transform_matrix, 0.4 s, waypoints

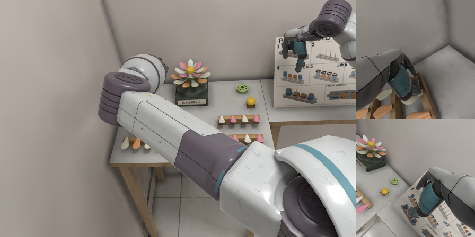R 681 -164 248, 0 0 -100, 100 0 0, 46, tips 22 12 153, 22 103 155, 8 54 93. L 891 436 38, 5 -2 -100, -31 -95 0, 6, tips 24 -39 134, 27 -77 135, 8 -55 93. Base. Camera -100 410 928, 68 -10 -72, -25 -96 -11
right matrix: 0.001 1.000 -0.001 0.681 1.000 -0.001 0.000 -0.164 0.000 -0.001 -1.000 0.248; gripper: 0.046; thumb: 0.022 0.012 0.153; index: 0.022 0.103 0.155; middle: 0.008 0.054 0.093
left matrix: 0.948 -0.314 0.045 0.891 -0.313 -0.950 -0.017 0.436 0.048 0.002 -0.999 0.038; gripper: 0.006; thumb: 0.024 -0.039 0.134; index: 0.027 -0.077 0.135; middle: 0.008 -0.055 0.093
base: 0.000 0.000 0.000

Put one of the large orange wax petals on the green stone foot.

right matrix: 0.001 1.000 -0.001 0.681 1.000 -0.001 0.000 -0.164 0.000 -0.001 -1.000 0.250; gripper: 0.045; thumb: 0.022 0.013 0.153
left matrix: 0.951 -0.307 0.039 0.891 -0.307 -0.952 -0.015 0.436 0.041 0.002 -0.999 0.032; thumb: 0.024 -0.040 0.133; index: 0.026 -0.077 0.135; middle: 0.009 -0.055 0.093
base: 0.000 -0.001 0.000
